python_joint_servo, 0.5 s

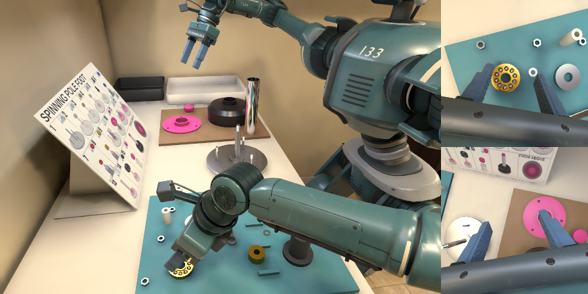R joints 133 71 -114 112 -79 71 15, 476 -300 266, 46 21 -86, 42 -91 0, 71. L joints 76 60 -86 103 -107 54 16, 536 241 52, 43 -26 -87, -51 -86 0, 62. Torso joints 357. Base. Camera 517 580 477, -14 -85 -52, -99 16 0
right.servo_j([2.313, 1.244, -1.992, 1.951, -1.385, 1.241, 0.259])
right.gripper.move(0.071)
left.servo_j([1.320, 1.041, -1.503, 1.805, -1.874, 0.947, 0.284])
left.gripper.move(0.062)
torso.move(0.357)
base.move(0.000, 0.000, 0.000)

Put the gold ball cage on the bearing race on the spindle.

left.servo_j([1.315, 1.046, -1.499, 1.780, -1.857, 0.933, 0.251])
